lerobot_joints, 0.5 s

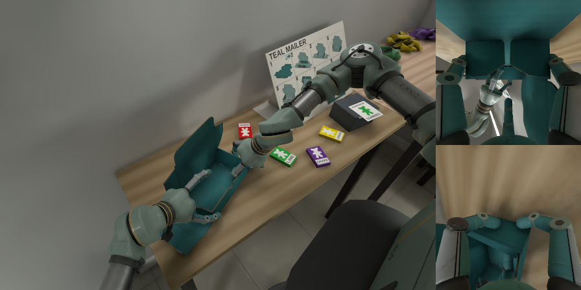R joints 93 36 -113 117 -147 75 90, 525 -138 18, 43 8 -90, -86 33 -38, 32, tips 0 -24 133, 21 12 133, -21 12 133. L joints 60 42 -70 103 -97 51 71, 515 38 62, 15 -81 -57, 80 44 -41, 128, tips 0 75 148, 64 -40 148, -57 -33 151. Torso joints 366. Base. Camera 200 252 675, 49 -46 -74, -71 -70 -4
{"right_j1.pos": 92.6, "right_j2.pos": 36.2, "right_j3.pos": -113.1, "right_j4.pos": 116.9, "right_j5.pos": -147.1, "right_j6.pos": 75.0, "right_j7.pos": 90.4, "right_grip.pos": 22, "right_thumb_x.pos": 0.0, "right_thumb_y.pos": -23.9, "right_thumb_z.pos": 132.9, "right_index_x.pos": 20.6, "right_index_y.pos": 11.9, "right_index_z.pos": 132.6, "right_middle_x.pos": -20.7, "right_middle_y.pos": 11.9, "right_middle_z.pos": 132.7, "left_j1.pos": 59.9, "left_j2.pos": 42.4, "left_j3.pos": -69.9, "left_j4.pos": 102.8, "left_j5.pos": -97.1, "left_j6.pos": 51.4, "left_j7.pos": 71.5, "left_grip.pos": 90, "left_thumb_x.pos": 0.0, "left_thumb_y.pos": 75.2, "left_thumb_z.pos": 147.7, "left_index_x.pos": 64.5, "left_index_y.pos": -40.3, "left_index_z.pos": 147.7, "left_middle_x.pos": -56.7, "left_middle_y.pos": -32.6, "left_middle_z.pos": 150.6, "t1.pos": 365.5, "forward.pos": 0.0, "left.pos": 0.0, "turn_left.pos": 0.0}

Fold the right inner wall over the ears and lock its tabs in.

{"right_j1.pos": 92.0, "right_j2.pos": 36.2, "right_j3.pos": -113.2, "right_j4.pos": 116.7, "right_j5.pos": -147.7, "right_j6.pos": 74.8, "right_j7.pos": 90.6, "right_grip.pos": 21, "right_thumb_x.pos": 0.0, "right_thumb_y.pos": -24.0, "right_thumb_z.pos": 132.9, "right_index_x.pos": 20.7, "right_index_y.pos": 12.0, "right_index_z.pos": 132.9, "right_middle_x.pos": -18.4, "right_middle_y.pos": 11.2, "right_middle_z.pos": 131.2, "left_j1.pos": 59.9, "left_j2.pos": 42.5, "left_j3.pos": -70.0, "left_j4.pos": 102.8, "left_j5.pos": -97.2, "left_j6.pos": 51.5, "left_j7.pos": 71.6, "left_grip.pos": 96, "left_thumb_x.pos": -1.0, "left_thumb_y.pos": 75.5, "left_thumb_z.pos": 147.1, "left_index_x.pos": 66.9, "left_index_y.pos": -37.3, "left_index_z.pos": 146.9, "left_middle_x.pos": -65.0, "left_middle_y.pos": -37.6, "left_middle_z.pos": 147.5, "t1.pos": 365.6, "forward.pos": 0.0, "left.pos": -0.1, "turn_left.pos": 0.0}
